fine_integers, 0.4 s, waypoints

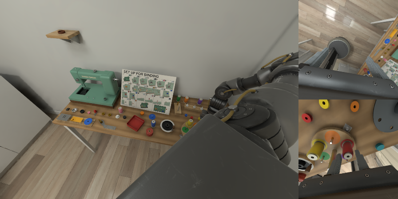R 164 -559 76, -12 25 -96, -90 -43 0, 40. L 380 280 481, 0 0 -100, 78 -62 0, 110. Base. Camera 112 -51 739, 53 -43 -73, -63 -78 0
16419,-55940,7605,-25099,15900,3543,4004,37996,27978,48144,28270,13685,12,11000,0,0,0

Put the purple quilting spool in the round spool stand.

18430,-58576,10682,-25059,16902,2527,4804,37979,27994,48147,28268,13684,14,11000,-1,0,-2
